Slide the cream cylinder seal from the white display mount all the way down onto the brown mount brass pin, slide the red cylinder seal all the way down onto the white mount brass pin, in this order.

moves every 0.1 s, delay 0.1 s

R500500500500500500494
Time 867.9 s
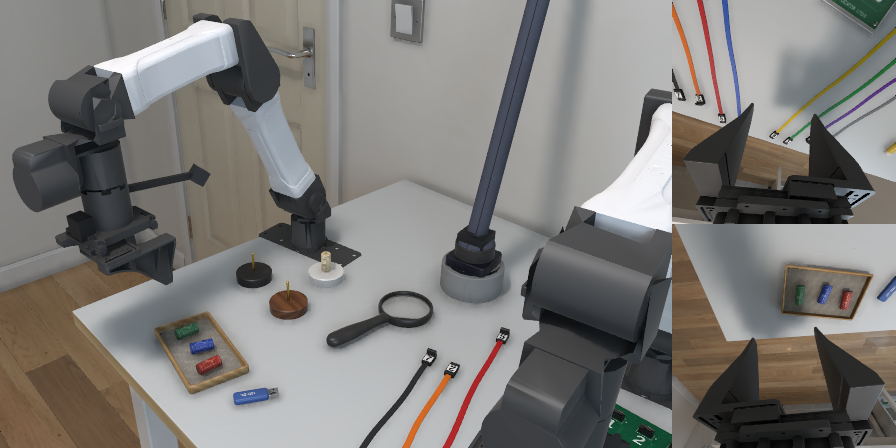C527 R434616445502600499577498437075 L548618353498600501578502438075

R510501504496498503500
R525502510491494507488
R542502523488492510500
R554496532486492513482
R558494535485492514500
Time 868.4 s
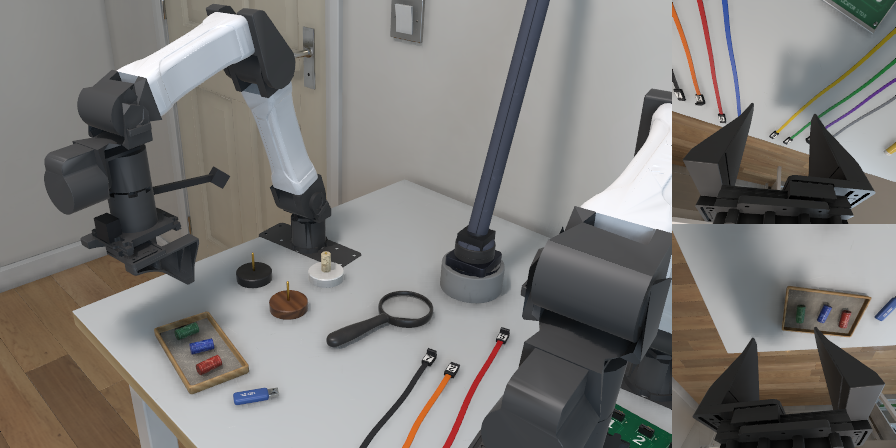C527 R443619451501600498580498440064 L548618353498600501578502438075

R558499538486494513494
R559505539489496511500
R560509538490498510496
R559510538492500509500
R556512542495502507497
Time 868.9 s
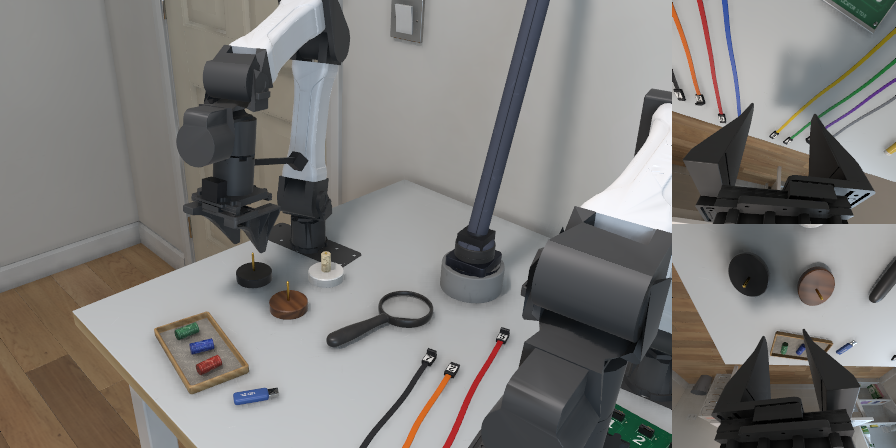C527 R469619467491598483587499451047 L548618353498600501578502438075

R550515543498503505500
R545519542500503504500
R537520539502502503500
R529519533503500503500
R518515524503501503500
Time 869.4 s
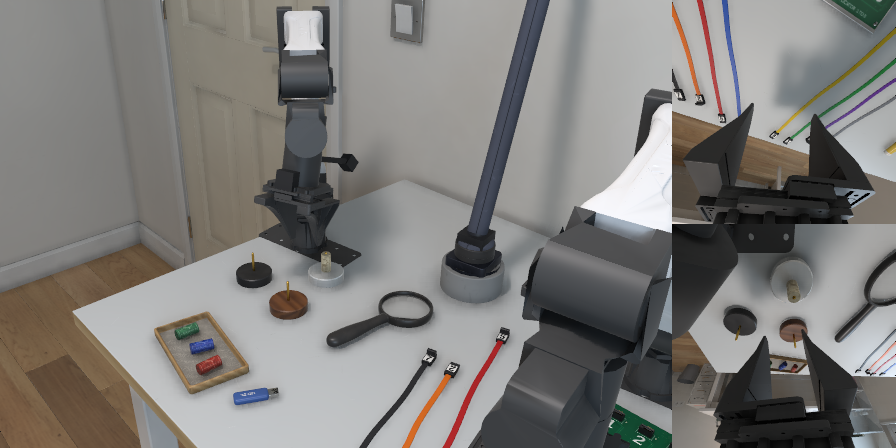C527 R489623480490596476591499459044 L548618353498600501578502438075

R508510516
R500506510502504503500
R496504507
hold
R502506502500500500500
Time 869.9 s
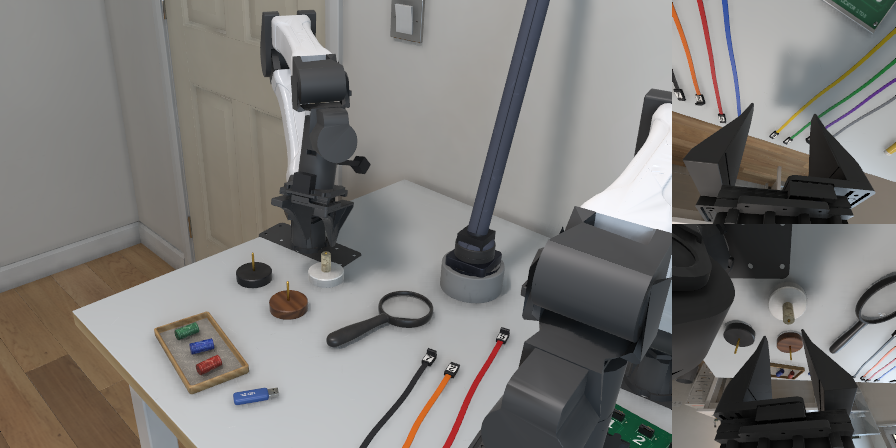C527 R493625483490597476592500460044 L548618353498600501578502438075

R511510496497498495494
R515515493496496493500
R515521491495496493493
R513525492497497494500
R509529496500498496497
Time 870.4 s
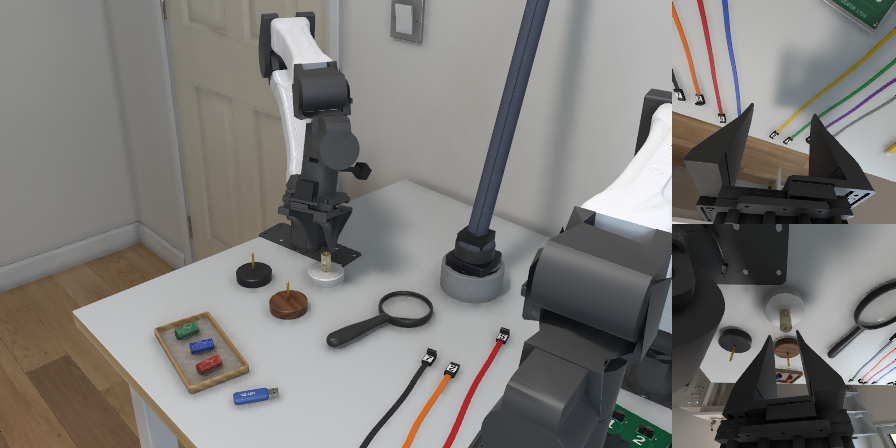C527 R495629483493597475592497461031 L548618353498600501578502438075

R506529500502498498500
R505525502503498498500
R504519502502499498500
R505512500501499498500
hold
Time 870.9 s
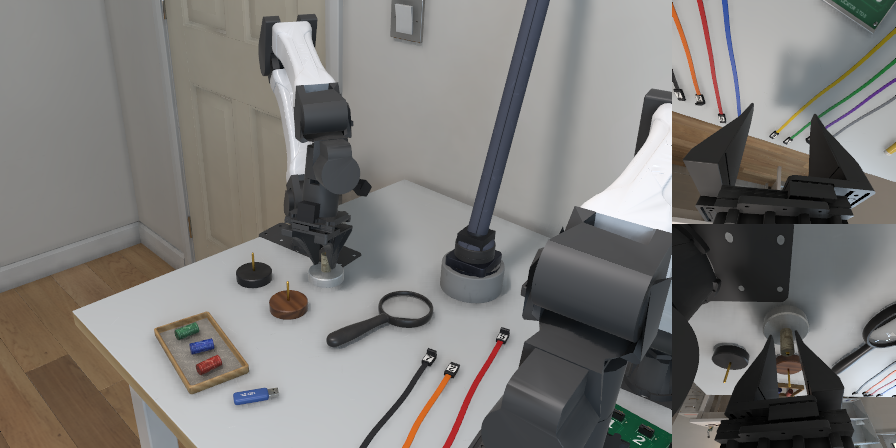C527 R496637484493597479592498462028 L548618353498600501578502438075

R504505499500499498483
hold
R504504500
R503504501501499499494
hold
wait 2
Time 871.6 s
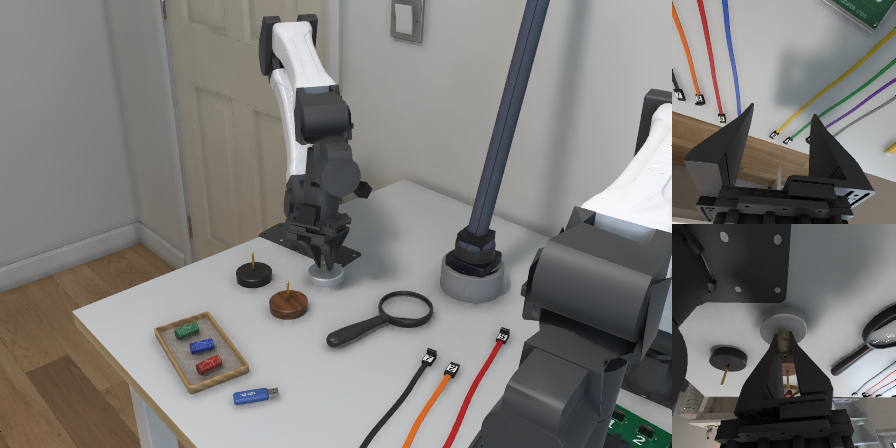C527 R496638483494597478592497462015 L548618353498600501578502438075

hold
R501494505502499499500
R500483508
R499473509503498499500
R499464508502497499500
R500461500501494499500
R500466491500492499500
R496474475497492498500
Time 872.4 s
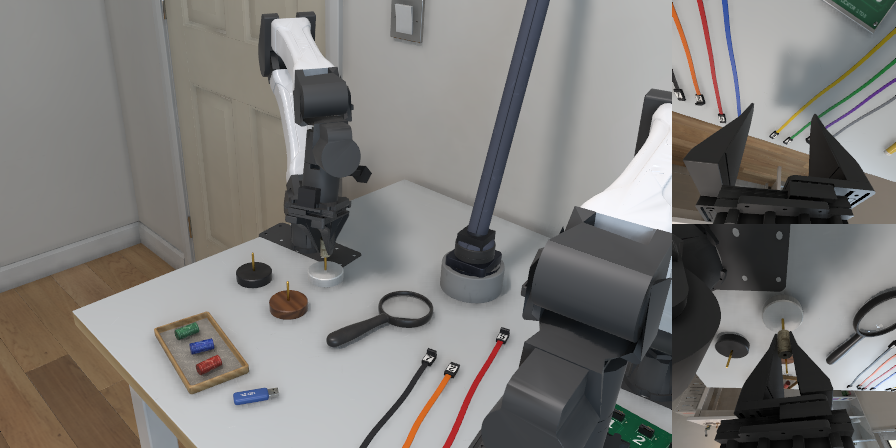C527 R496629483494597478593497464015 L548618353498600501578502438075

R490482459494494498500
R482489450493496498500
R477493442492497499500
R475494439491498499500
R475495440490498499500
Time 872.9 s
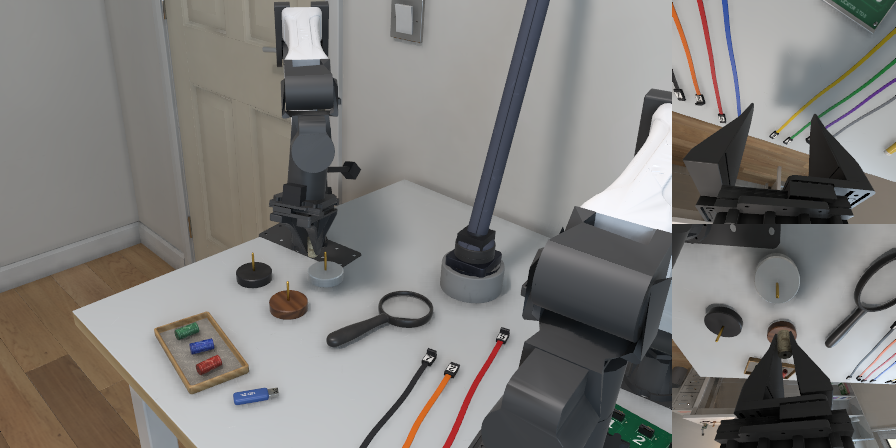C527 R489625472494597477593497463015 L548618353498600501578502438075

R479499450492499499500
R484503463494499499500
R491504475496498499500
R495502484
hold
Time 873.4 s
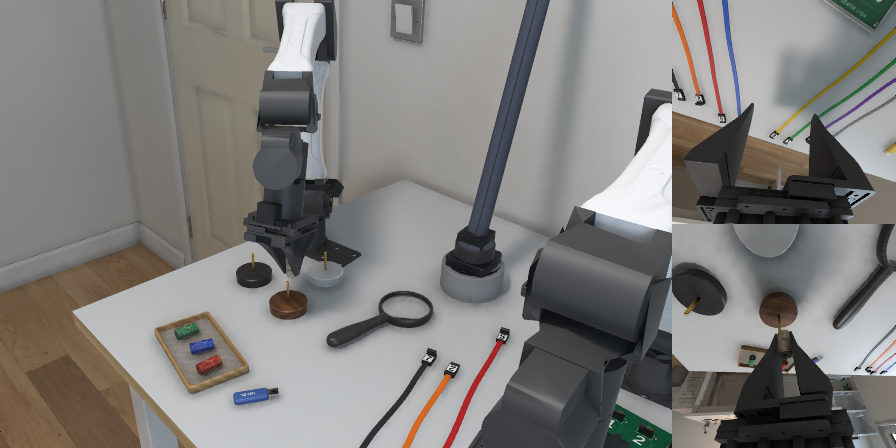C527 R482627461493596475592497462015 L548618353498600501578502438075

hold
hold
hold
R498501494500492500500
R497504495502487501500
R497505496
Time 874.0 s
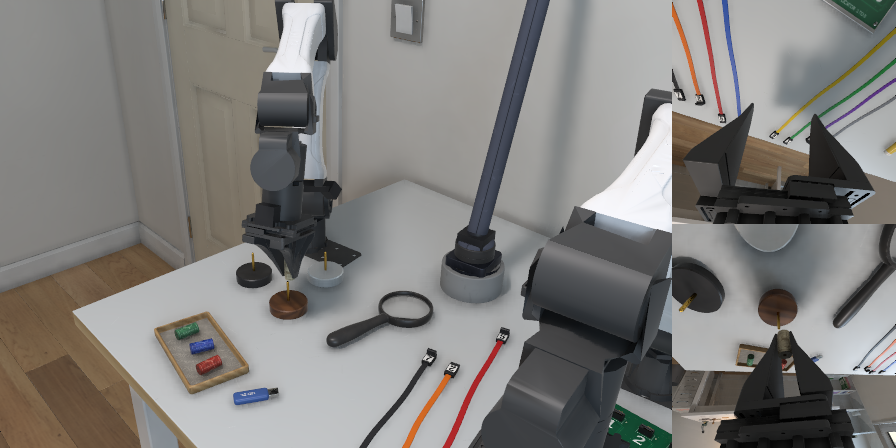C527 R482627460493596474593497463015 L548618353498600501578502438075

R498503495501491501500
R499500494499495500500
hold
R500499493
hold
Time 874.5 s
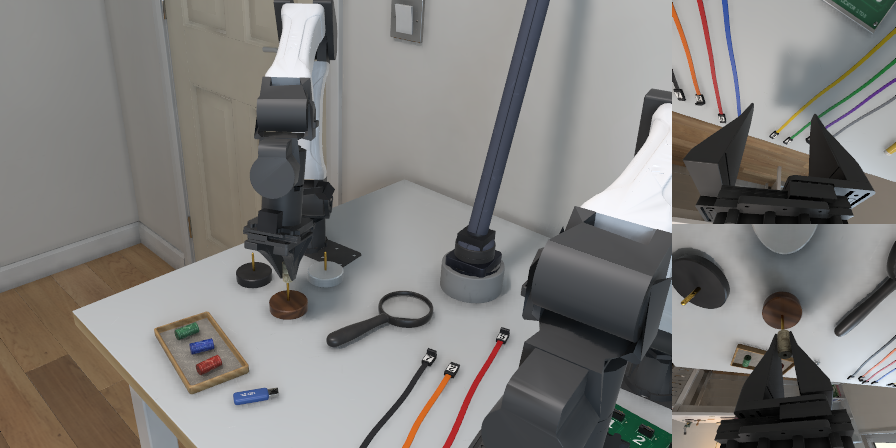C527 R481629460494597477596499472015 L548618353498600501578502438075

hold
R501499493498494498500
R502499493498490498500
hold
R501499494498493499500
R501499494498496499500
hold
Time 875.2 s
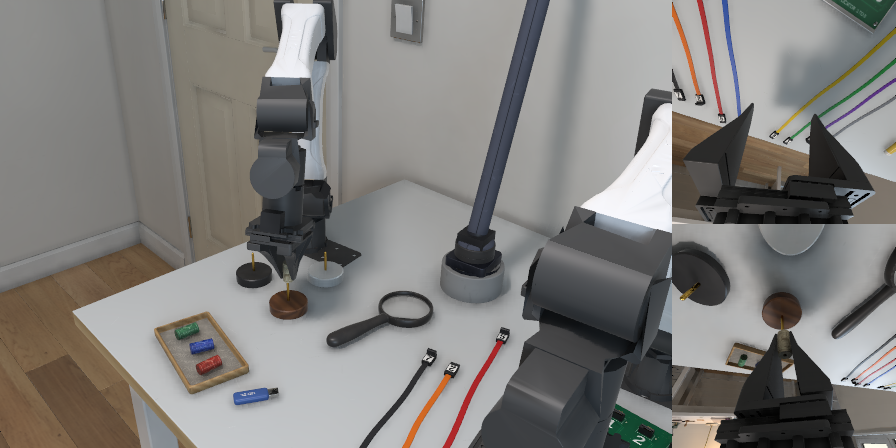C527 R481629461495597477597499478015 L548618353498600501578502438075

hold
R500499494498497499500
R499500494498495500500
hold
R500500494498497499500
R500500494498499499500
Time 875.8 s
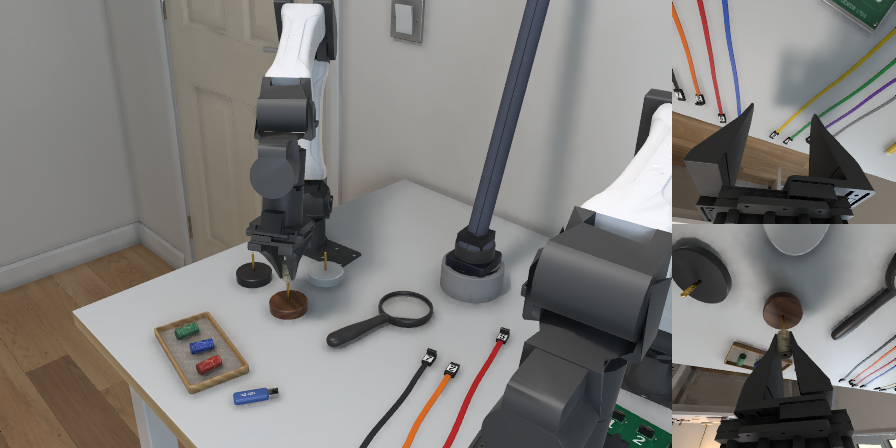C527 R481629461495597476598500480015 L548618353498600501578502438075

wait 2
R500502495500500499500
R500504495501499498500
R500505496502500498500
R500505496
R500505498498499499500
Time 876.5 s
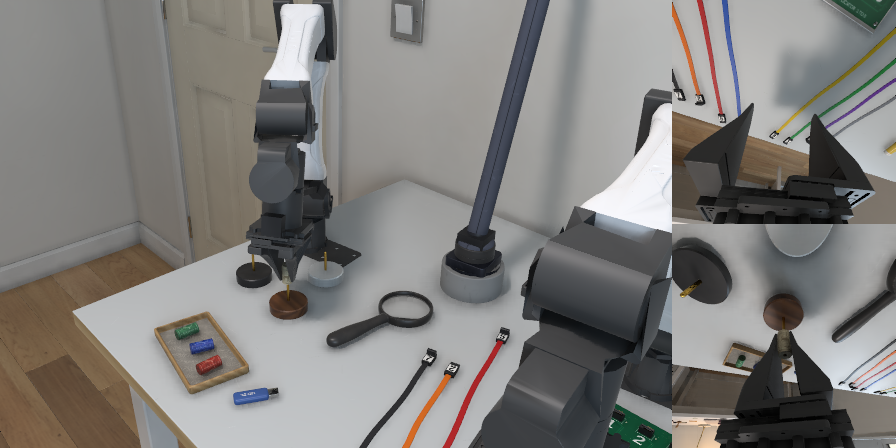C527 R481630461496598478598500481015 L548618353498600501578502438075

R501507500495499499500
hold
hold
hold
R500502500497500499500
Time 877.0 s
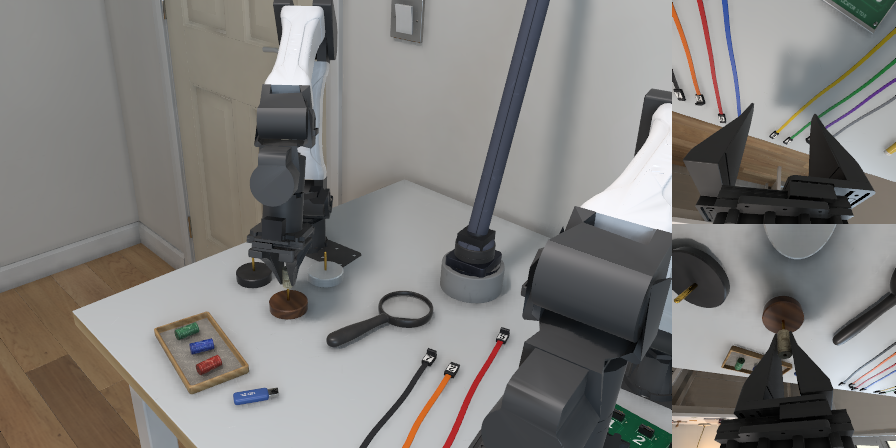C527 R481632461496597476598500481015 L548618353498600501578502438075

hold
hold
R500503498497499499500
R500505496496498498500
R500512497498498498500
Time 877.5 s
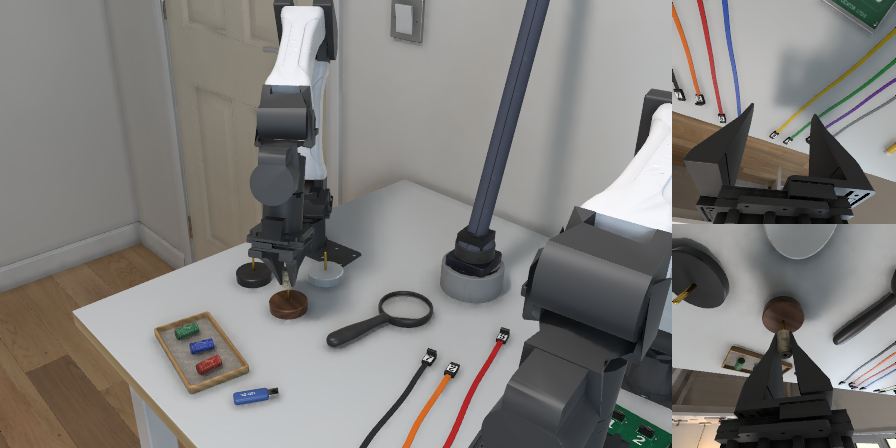C527 R481632461496597475598499481015 L548618353498600501578502438075

R500518498500499497500
R500521499501499498500
R500521500502499498500
R500520501
R500516502
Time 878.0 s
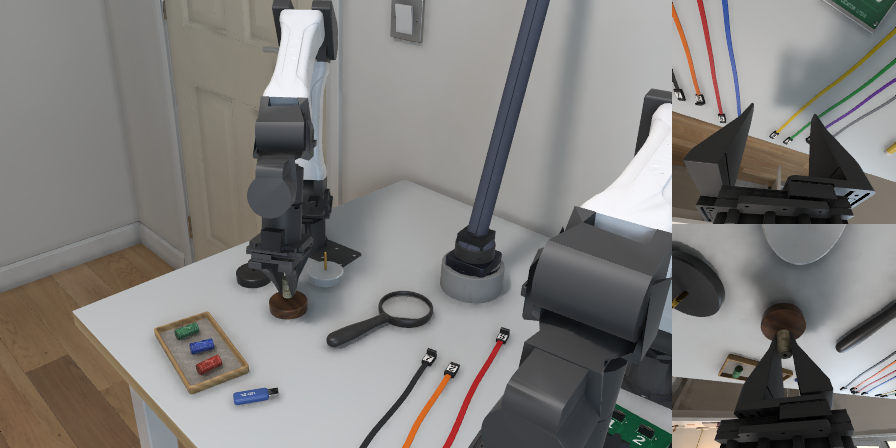C527 R481637461497597476598498481015 L548618353498600501578502438075

R500514503501499499500
R501512503
R501511504
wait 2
R501511504502499499518
hold
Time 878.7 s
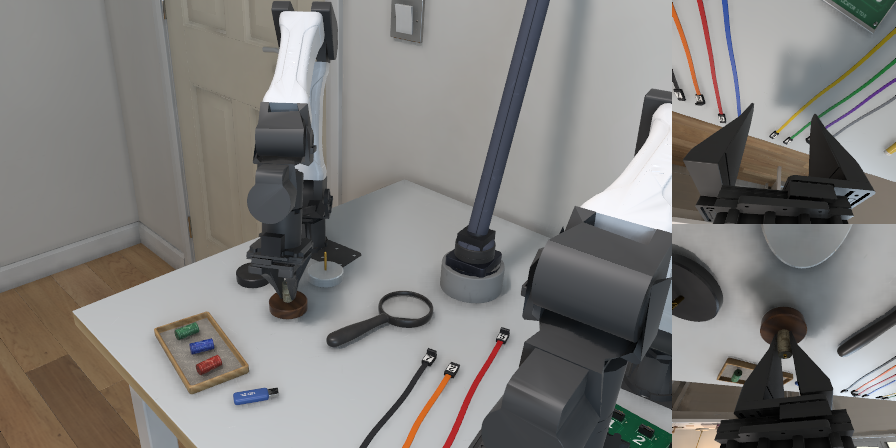C527 R481638461497597476598498481017 L548618353498600501578502438075

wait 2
R500497504502501500500
R498476503501504501500
R493458495497507504500
R485446481490512506500
R476450464482517510500
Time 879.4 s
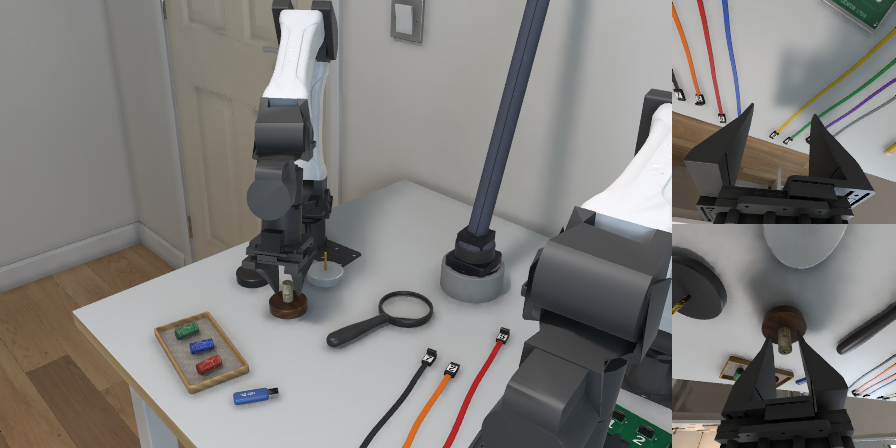C527 R480634461497597477598499480033 L548618353498600501578502438075

R467470456480523512500
R461492456481528513500
R457504451480531515500
R455507446477532516500
R455507445475533516500
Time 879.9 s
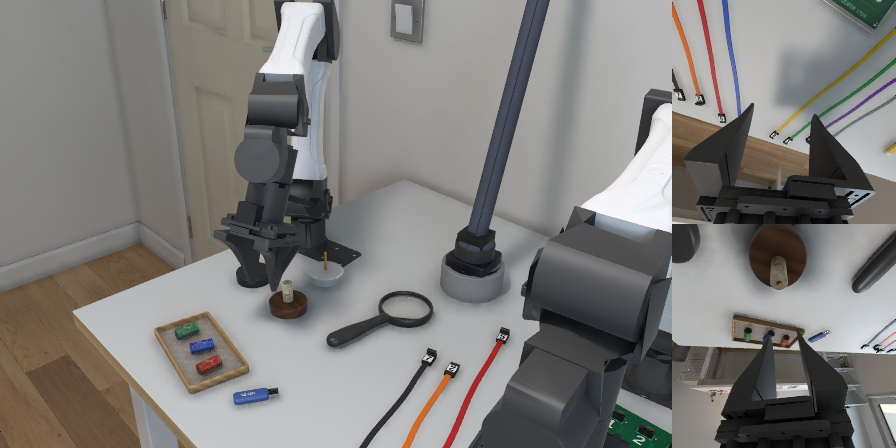C527 R471625447478589460591504458033 L548618353498600501578502438075

R458506446475532516500
R462504446475530515500
R468505449477526513500
R473508456481521511500
R480513468486515508500
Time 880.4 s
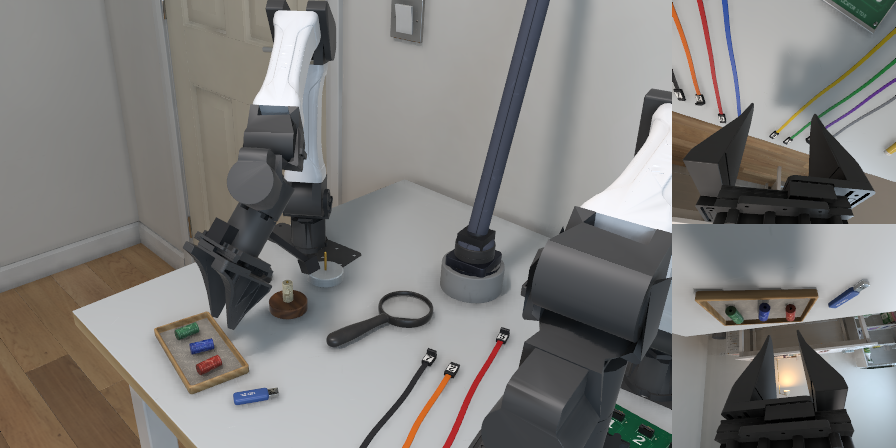C527 R459629431452574453573504432033 L548618353498600501578502438075

R487517482492510506500
R492517492
hold
hold
hold
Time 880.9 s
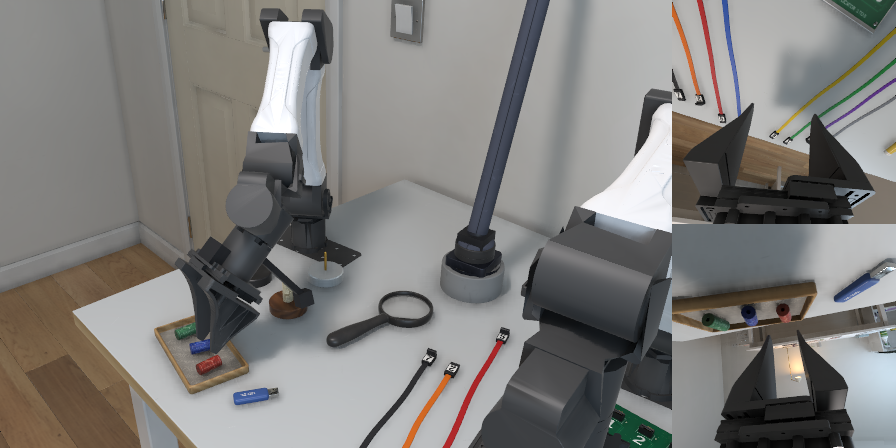C527 R456633425444567452566502425033 L548618353498600501578502438075

R499505499
R500509499499502501500
R501515497498502501500
R501522497
R502528500
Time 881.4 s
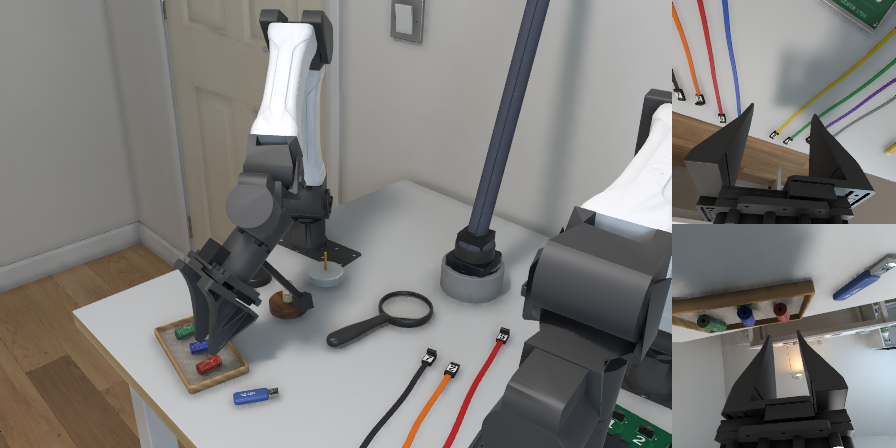C527 R455633424443566451565500424033 L548618353498600501578502438075

R502528502500501501500
R501523503500501501500
R500516501500501501500
hold
R500507500
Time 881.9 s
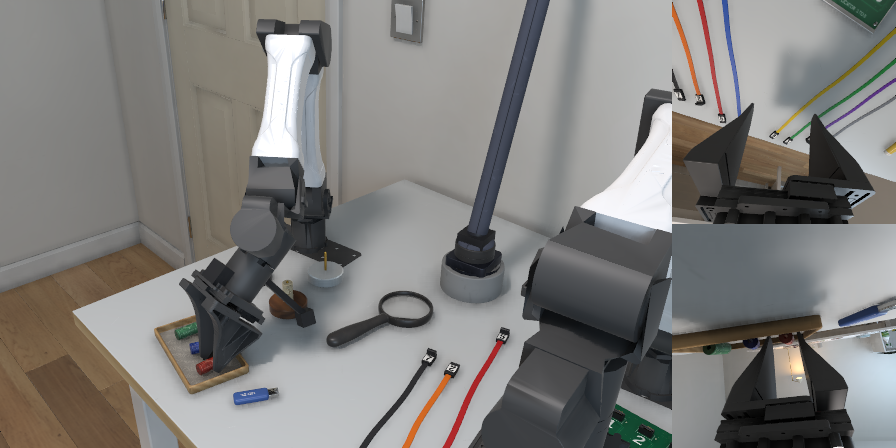C527 R456641425443567452566501425033 L548618353498600501578502438075

hold
hold
R500507503501501501477
hold
hold
R500508503
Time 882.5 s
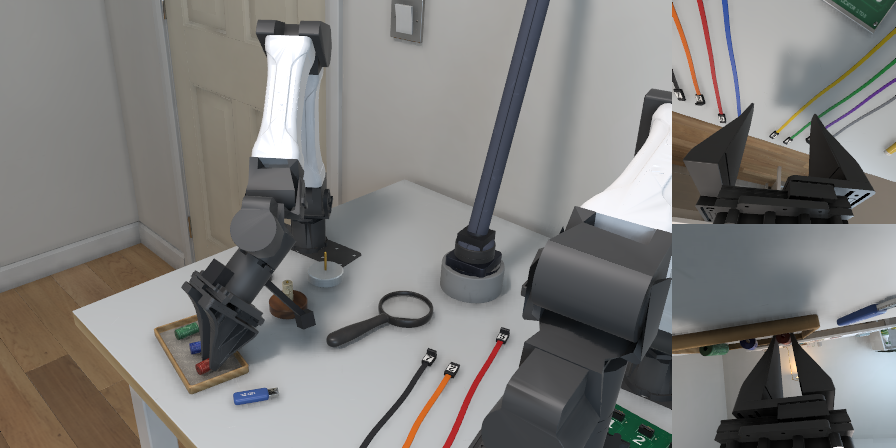C527 R456640424443566451566501425015 L548618353498600501578502438075

R500508503501501501493
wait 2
R503497510508495500500
R506484516515490499500
R507470520521484500500
R509456522525479500500
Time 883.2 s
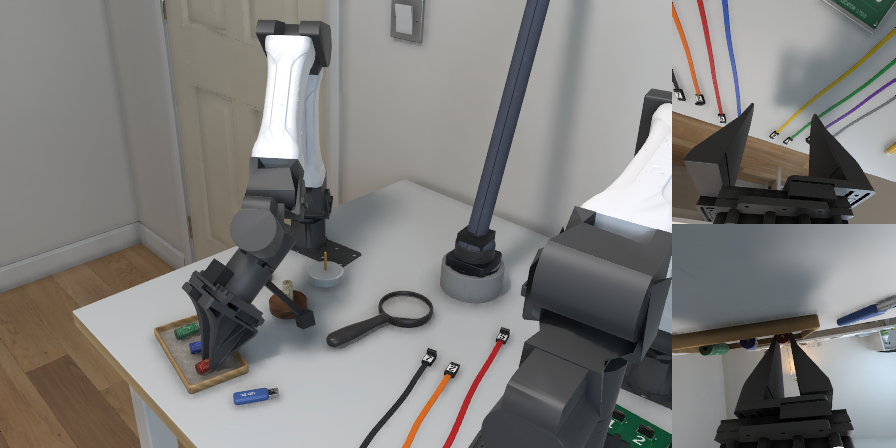C527 R456640425443567452567502425015 L548618353498600501578502438075

R515449525526474501500
R521452534529470502500
R527461546534467502500
R532468554537465502500
R532473556538464502500
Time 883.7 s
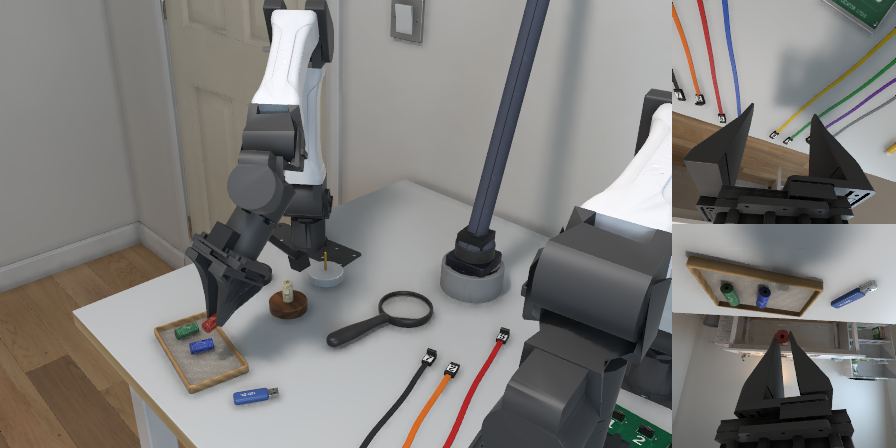C527 R460625430452576457582521446015 L548618353498600501578502438075

R531475556538464503500
R531483555539464503500
R532491555541464502500
R531496554542465502500
R529498554542466502500
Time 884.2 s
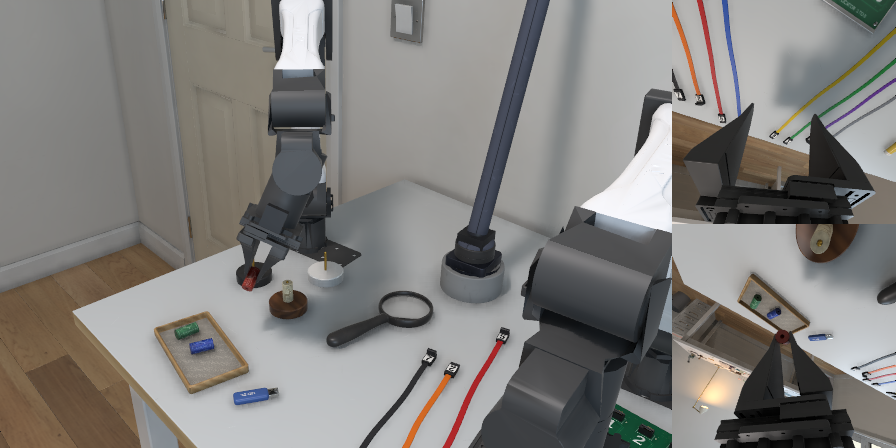C527 R471618445462589474593537494015 L548618353498600501578502438075

R526502557544466503500
R524503560544467503500
R524502559543467502500
R524502558542468502500
R525504556541469502500
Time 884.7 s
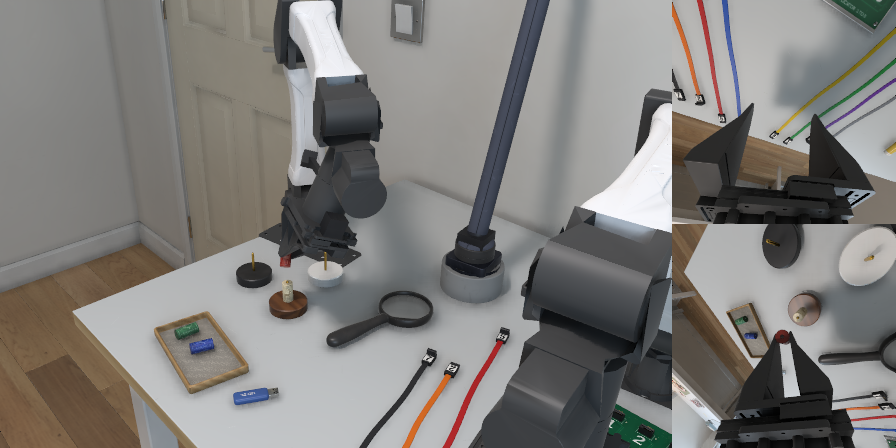C527 R482619461464593500583532545015 L548618353498600501578502438075

R526506553539470502500
R526508550535471502500
R524510548531473502500
R517510543527478503500
R508509537523484505500
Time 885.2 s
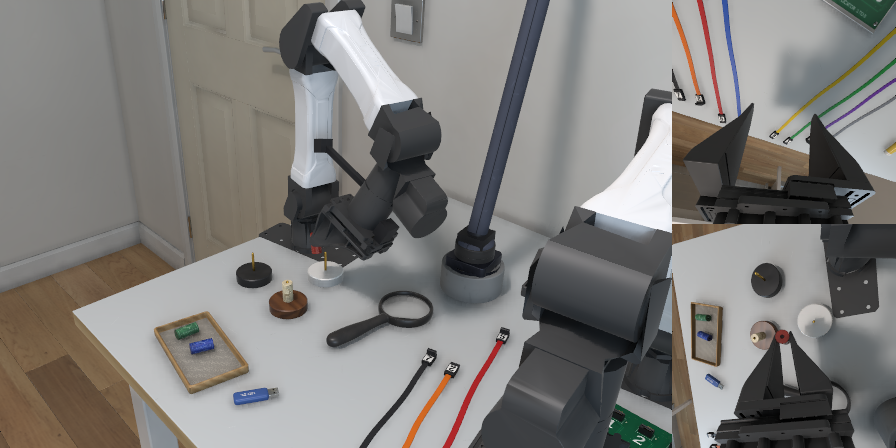C527 R493622476457588519557510582015 L548618353498600501578502438075

R501506527517491505500
R497504518513496505500
R496502512
R496501509508499503500
hold
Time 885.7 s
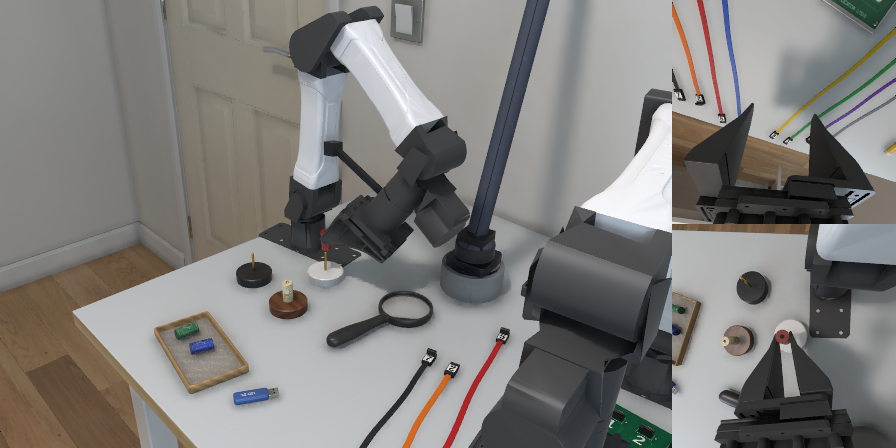C527 R496625484451583526545499589015 L548618353498600501578502438075

hold
R497499508
hold
R498500507505500502500
R501505505503502502500
R503510502500504501500
hold
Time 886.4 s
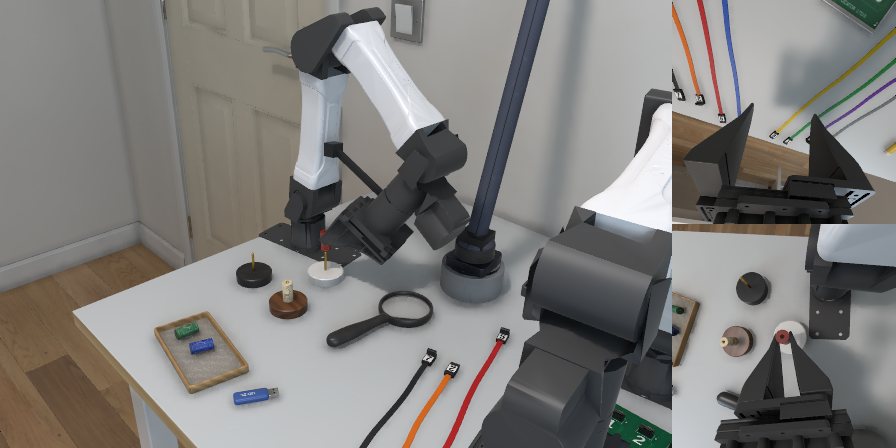C527 R495625484450582527545498589015 L548618353498600501578502438075

R503508502500503501500
R502507503501502500500
hold
hold
R499500507503501502500
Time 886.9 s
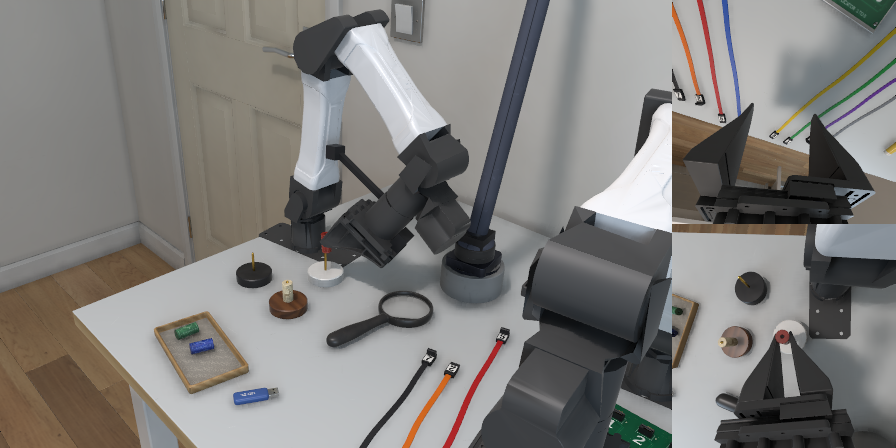C527 R496626484449582528546498589015 L548618353498600501578502438075

R497496509505501503500
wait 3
R498497508
hold
hold
R499499507507498500500
R499500506509495498500
hold
R498499505507496499500
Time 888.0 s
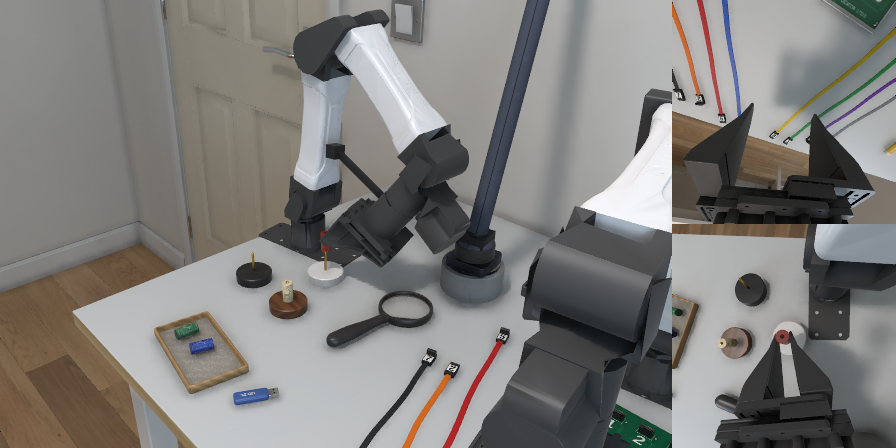C527 R496626484449581529545497589015 L548618353498600501578502438075

hold
hold
hold
R497501506507500503500
R497504507508500505500
R497506506509500506500
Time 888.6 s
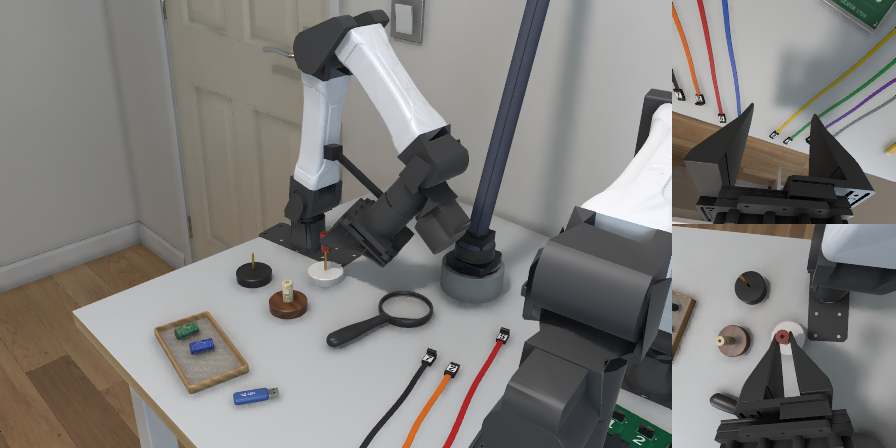C527 R495626484450581529542494590015 L548618353498600501578502438075

R499508505
R500511503505500502500
R502513502502500500500
R502513502
hold
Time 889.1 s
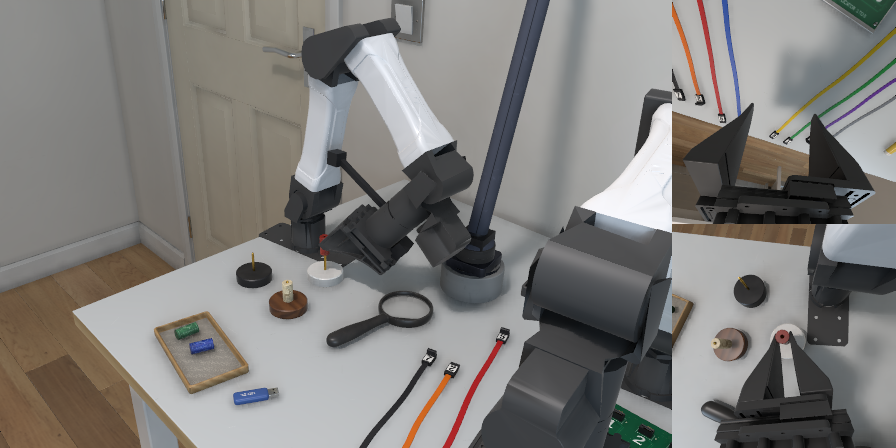C527 R495628485446577533543491590015 L548618353498600501578502438075

hold
hold
R501508500499500500500
R500510499496500501500
R499514498495499502500
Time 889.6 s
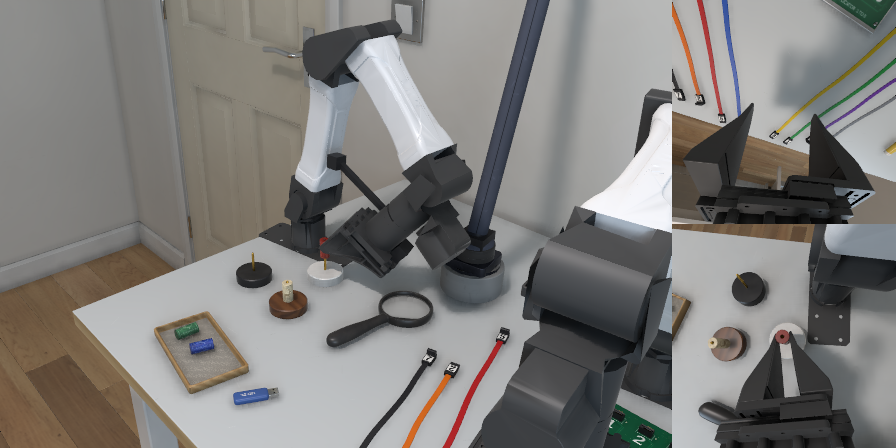C527 R495629485446577533543491590015 L548618353498600501578502438075

R499517498496499503500
R498519499
R497519499
R497518500498499503500
R497515500
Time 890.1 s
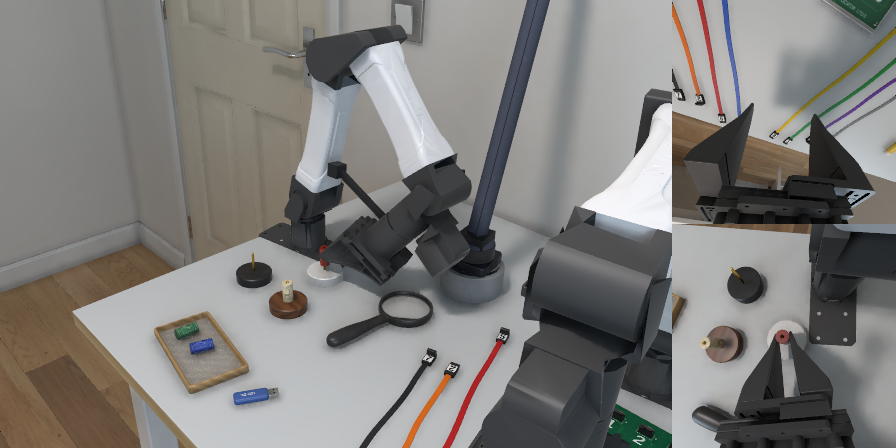C527 R495633485445578531543494590015 L548618353498600501578502438075

R497513500499499503500
hold
hold
hold
R498506500499499502518
hold
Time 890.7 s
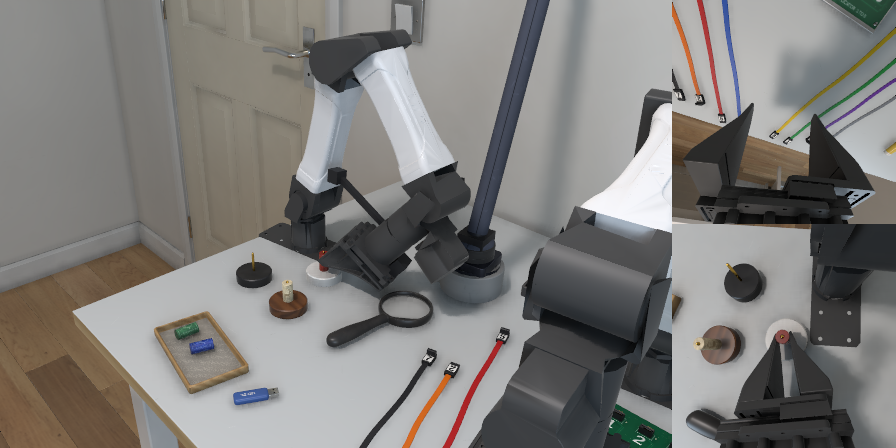C527 R495635485444577531543494590015 L548618353498600501578502438075

hold
hold
R500495500500500501500
R505476502501501500500
R512464500500502497500
R522459493496502491500
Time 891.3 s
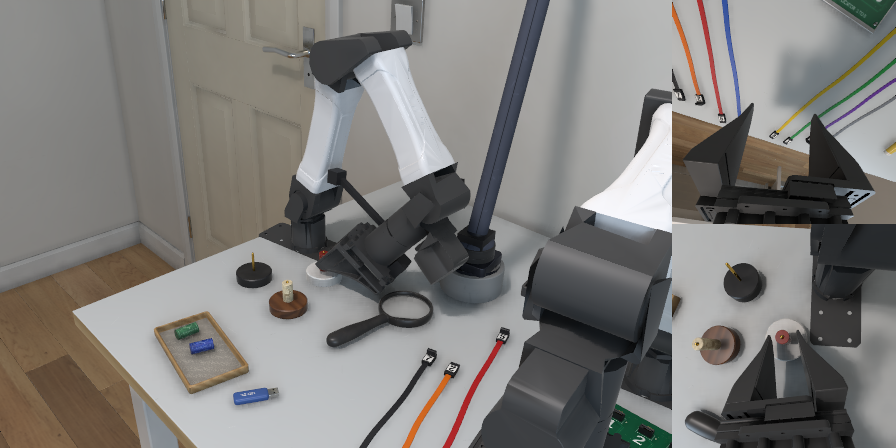C527 R495635485444577531543494590033 L548618353498600501578502438075

R534464482490501483500
R545473471485500477500
R551478465482499474500
R553478463481497473500
R546480469483497476500
